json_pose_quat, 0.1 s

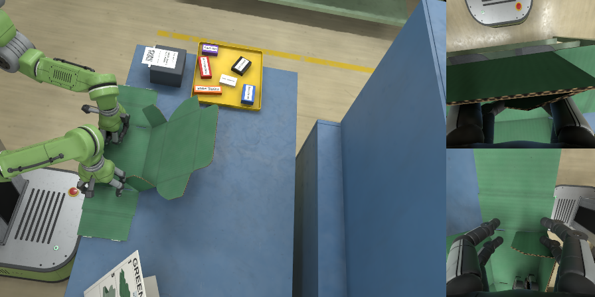R 395 -101 870, 10 1 -99, -99 -9 -10, 67, tips 19 -42 147, 18 41 147, -18 43 146, -18 -41 147. L 382 104 824, 9 0 -100, 14 99 1, 0, tips 16 -3 133, 18 -18 132, -18 2 125, -18 15 133. Base. Camera 641 -627 2064, 6 52 -85, 99 11 13
{"right": {"position": [0.395, -0.101, 0.870], "rotation": [0.037, -0.736, 0.675, -0.034], "gripper": 0.067, "thumb": [0.019, -0.042, 0.147], "index": [0.018, 0.041, 0.147], "middle": [-0.018, 0.043, 0.146], "ring": [-0.018, -0.041, 0.147]}, "left": {"position": [0.382, 0.104, 0.824], "rotation": [0.044, 0.073, 0.996, 0.004], "gripper": 0.000, "thumb": [0.016, -0.003, 0.133], "index": [0.018, -0.018, 0.132], "middle": [-0.018, 0.002, 0.125], "ring": [-0.018, 0.015, 0.133]}, "base": [0.000, 0.000, 0.000]}

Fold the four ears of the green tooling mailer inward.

{"right": {"position": [0.396, -0.108, 0.870], "rotation": [0.032, -0.718, 0.695, -0.032], "index": [0.018, 0.042, 0.147], "middle": [-0.018, 0.038, 0.147]}, "left": {"position": [0.382, 0.098, 0.819], "rotation": [0.045, 0.055, 0.997, 0.004], "thumb": [0.018, -0.025, 0.113], "index": [0.018, -0.001, 0.126], "middle": [-0.018, 0.008, 0.122], "ring": [-0.018, 0.006, 0.129]}, "base": [0.000, 0.000, 0.001]}
